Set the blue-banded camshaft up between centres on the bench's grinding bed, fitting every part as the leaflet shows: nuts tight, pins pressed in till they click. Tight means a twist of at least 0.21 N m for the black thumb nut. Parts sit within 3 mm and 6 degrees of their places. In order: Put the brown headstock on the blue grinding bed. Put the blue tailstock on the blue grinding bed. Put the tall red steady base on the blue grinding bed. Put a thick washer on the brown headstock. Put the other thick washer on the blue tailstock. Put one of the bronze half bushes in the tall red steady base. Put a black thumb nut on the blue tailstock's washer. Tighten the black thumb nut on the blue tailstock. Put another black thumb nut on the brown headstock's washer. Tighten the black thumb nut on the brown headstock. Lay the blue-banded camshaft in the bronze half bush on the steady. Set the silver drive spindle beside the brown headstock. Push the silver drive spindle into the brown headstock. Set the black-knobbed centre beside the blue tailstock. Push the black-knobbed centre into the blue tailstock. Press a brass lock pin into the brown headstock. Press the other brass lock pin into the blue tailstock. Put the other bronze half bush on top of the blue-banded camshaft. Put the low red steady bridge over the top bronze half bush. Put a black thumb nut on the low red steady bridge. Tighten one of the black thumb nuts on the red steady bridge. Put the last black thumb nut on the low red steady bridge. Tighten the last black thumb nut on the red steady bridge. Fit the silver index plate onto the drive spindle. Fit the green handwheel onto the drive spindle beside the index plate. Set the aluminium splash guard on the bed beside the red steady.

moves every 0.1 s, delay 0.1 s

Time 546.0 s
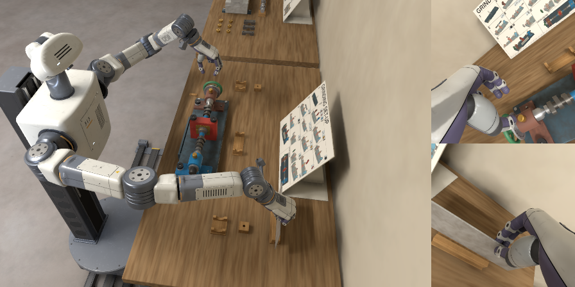C548 R553747399500600500599500486000t516542624i523554625m507554625r490541557l479541552e446697392 L492720557500600500401500514038t515480625i524427625m506427625r490460566l479461559e421721608

R492445510r500501499l500501499
R489445514501500500500
R484448519
R480451524r500502499
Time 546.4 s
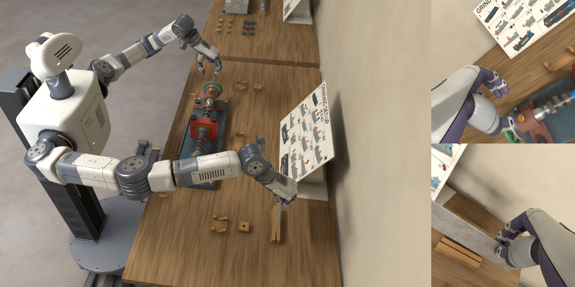C548 R549725403500600500599500486000t516542624i523554625m507554625r490542556l478542551e444686391 L492720557500600499401500514038t515480625i524427625m506427625r490460566l479461559e421721608

R475457530501500500500
R472463535501500499500
R468471539
R466477542e484474494
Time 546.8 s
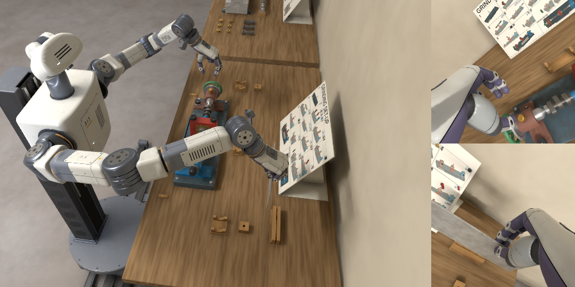C548 R540709415502600501599499486000t516542624i523555625m507554625r490543556l478542551e438675387 L492720557500600499401500514038t515480625i524427625m506427625r490460566l479461559e421721608

R464484545501500500500
R463490546502500500500
R463496546
R462498547501500500500
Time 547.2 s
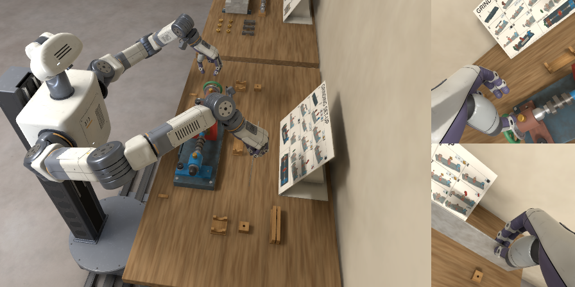C548 R526704433502600502599498485000t516542624i523555625m507554625r490543556l478542551e433667386 L492720557500600499401500514038t515480625i524427625m506427625r490460566l479461559e421721608

R462500548501500499500
R462500547
R461502547
R462501547501499500500
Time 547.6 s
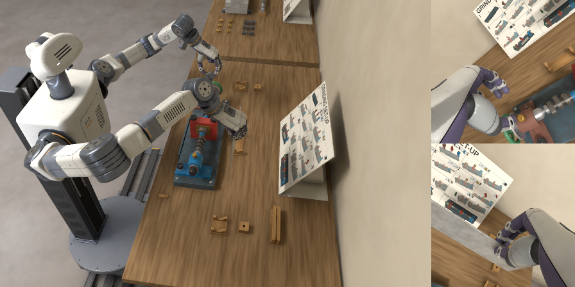C548 R511704451504600503599496485000t516542624i523554625m507554625r490543556l478542551e431661389 L492720557500600499401500514038t515480625i524427625m506427625r490460566l479461559e421721608

R462501547502499500500e497484519
R462501548
R462502547501500499500
R463503546501500499500
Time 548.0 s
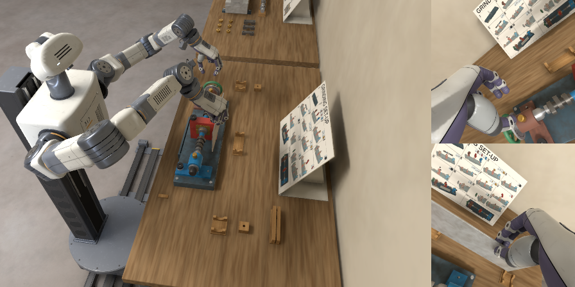C548 R496705469504600504599496486000t516542624i523554625m507554625r490543556l478542551e430655398 L492720557500600500401500514038t515480625i524427625m506427625r490460566l479461559e421721608

R464505545
R465509544501500500500
R466514542
R468518539501500499500
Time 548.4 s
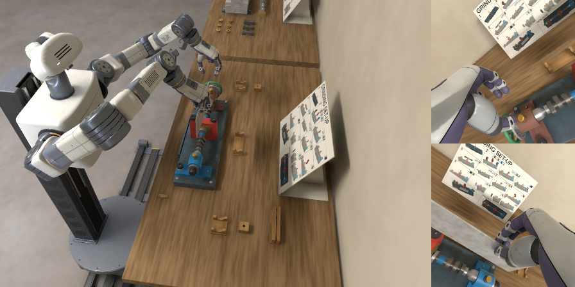C548 R482707487506600505599495485000t516542624i523554625m507554625r490543556l478542551e430652410 L492720557500600500401500514038t515480625i524427625m506427625r490460566l479461559e421721608

R471524536
R474528531e508506528
R478533527501500500500e517519524
R482536522e524531519
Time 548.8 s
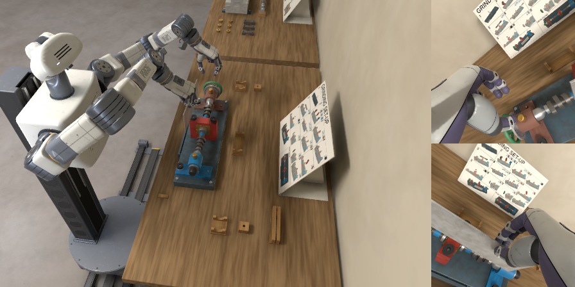C548 R471717500507600505599494486000t516542624i523554625m507554625r490543556l478542551e434654421 L492720557500600500401500514038t515480625i524427625m506427625r490460566l479461559e421720608

R486538517i499492497m498491495e527540515
R489539514e526543513
R492540510e524547510
R494540507e522549508
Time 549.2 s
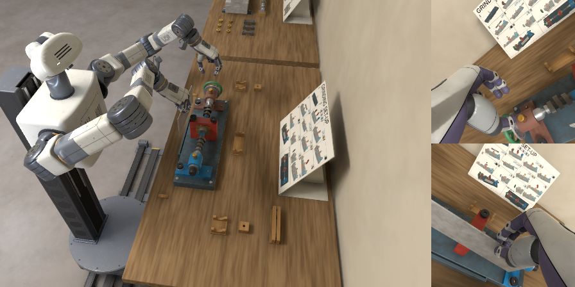C548 R465732507507600506599494485000t516542624i524555625m506554625r490543556l478542551e444671427 L492720557500600500401500514038t515480625i524427625m506427625r490460566l479461559e421721608

R496539504m500492496e519550504
R498537502e516550503
R499533501e512545500
R499526501501500499500e508537499
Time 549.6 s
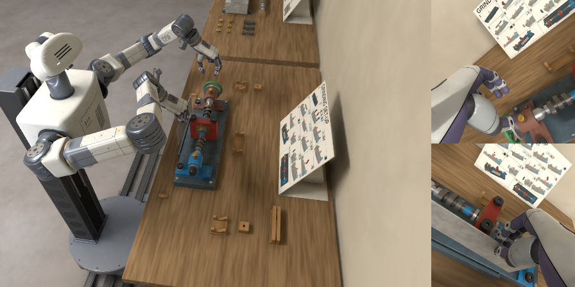C548 R464747509507600506599494485000t516542624i524555625m506554625r490543556l478542551e450690428 L492720557500600500401500514038t515480625i524427625m506427625r490460566l479461559e421721608

R499515500e504522499
R500506500
R500500500500500500500
hold
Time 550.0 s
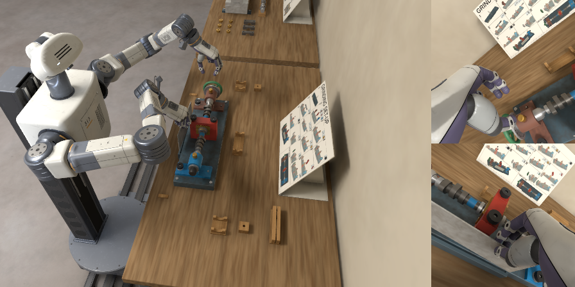C548 R464753509508599507599494485000t516542624i524555625m506554625r490543556l478542551e451695428 L492720557500600500401500514038t515480625i524427625m506427625r490460566l479461559e421721608

R500499500
R500500500501499500500
R500503499501497501500
R500505499502496501500
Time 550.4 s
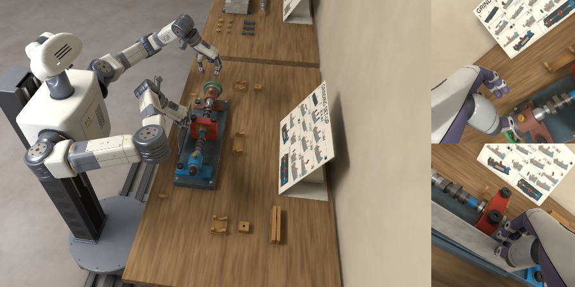C548 R464753509507599507599494486000t516542624i524555625m506554625r490543556l478542551e451696427 L492720557500600499401500514038t515480625i524427625m506427625r490460566l479461559e421721608

R500505499502496501500e502512491
R500504499502497501500e502513492
hold
hold
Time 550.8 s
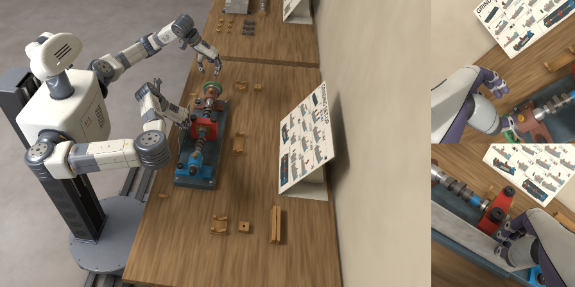C548 R464755508505599510599496491000t516542624i524555625m506554625r490543556l478542551e452699424 L492720557500600499401500514038t515480625i524427625m506427625r490460566l479461559e421720608

hold
R500500500
R500502500
R501504499500500499500
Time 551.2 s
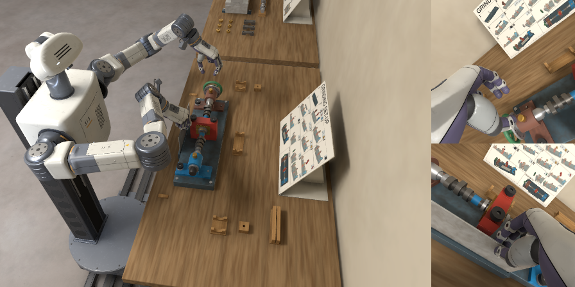C548 R464755508505599510600496491000t516542624i524555625m506554625r490543556l478542551e452700424 L492720557500600499401500514038t515480625i524427625m506427625r490460566l479461559e420720608

R500505499e501510498
R500504500e501514499
R500505500e501516499
R501505500e501512498
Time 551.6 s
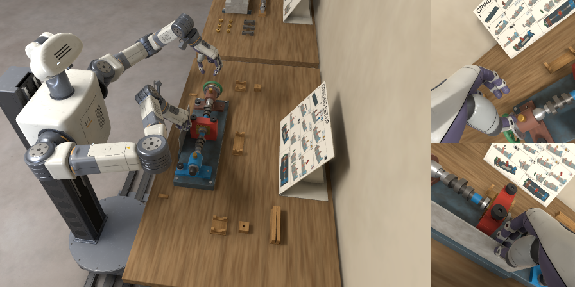C548 R464757508506599510599495491000t516542624i524555625m506554625r490543556l478542551e452704424 L492720557500600500401500514038t515480625i524427625m506427625r490460566l479461559e421721608

R500506500 Le500500500
R500506500
R499506500
R500505500
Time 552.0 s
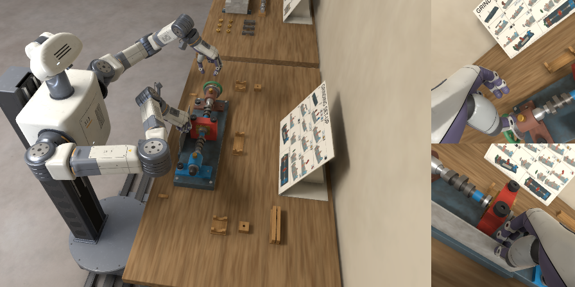C548 R464759508506599510599495491000t516542624i524555625m506554625r490543556l478542551e452707424 L492720557500600500401500514038t515480625i524427625m506427625r490460566l479461559e421721608

R500506500
R500506500
R500505500
R500505500
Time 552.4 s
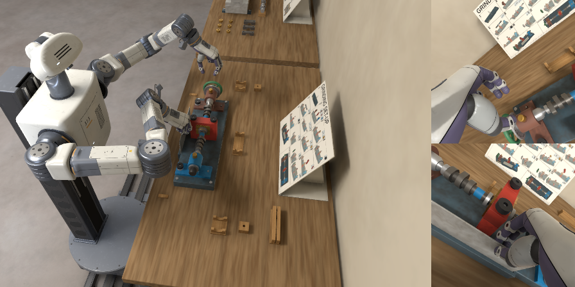C548 R464762508506599510599495491000t516542624i524555625m506554625r490543556l478542551e452708424 L492720557500600499401500514038t515480625i524427625m506427625r490460566l479461559e421721608

R500506500t502516494i498491497m499493497e500508499
R500505500e500510498
hold
R500500500
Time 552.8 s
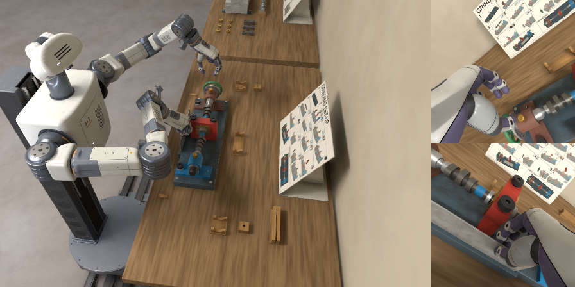C548 R464763508506599510599495491000t516542624i524554626m505554625r490543556l478542551e452710424 L492720557500600500401500514038t515480625i524427625m506427625r490460566l479461559e421721608

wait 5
Rt501511496i498494497m500496498
Rt500503499i500499499m500499499
Rt500498500i500502500m500502500
Rt500496500i500503500m500503500
